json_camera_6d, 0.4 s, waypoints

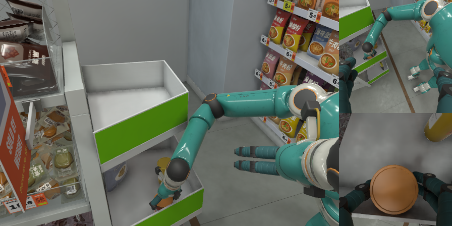R -23 325 1051, -21 63 75, 76 -37 53, 61, tips 0 -42 145, 12 34 146, -12 37 146. L 197 84 490, 5 15 99, 100 6 -6, 126, tips 0 75 145, 12 -74 147, -12 -74 147. Camera 963, -1 -82 -57
{"right": {"position": [-0.023, 0.325, 1.051], "rotation": [-0.613, -0.679, 0.403, 0.762, -0.373, 0.530], "gripper": 0.061, "thumb": [0.000, -0.042, 0.145], "index": [0.012, 0.034, 0.146], "middle": [-0.012, 0.037, 0.146]}, "left": {"position": [0.197, 0.084, 0.490], "rotation": [0.070, -0.987, 0.142, 0.996, 0.062, -0.062], "gripper": 0.126, "thumb": [0.000, 0.075, 0.145], "index": [0.012, -0.074, 0.147], "middle": [-0.012, -0.074, 0.147]}}

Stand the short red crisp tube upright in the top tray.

{"right": {"position": [-0.010, 0.269, 1.029], "rotation": [-0.635, -0.740, 0.222, 0.686, -0.408, 0.602], "gripper": 0.046, "thumb": [0.000, -0.023, 0.142], "index": [0.012, 0.021, 0.144], "middle": [-0.012, 0.020, 0.143]}, "left": {"position": [0.197, 0.084, 0.490], "rotation": [0.070, -0.987, 0.142, 0.996, 0.062, -0.061], "gripper": 0.126, "thumb": [0.000, 0.075, 0.145], "index": [0.012, -0.074, 0.147], "middle": [-0.012, -0.074, 0.147]}}
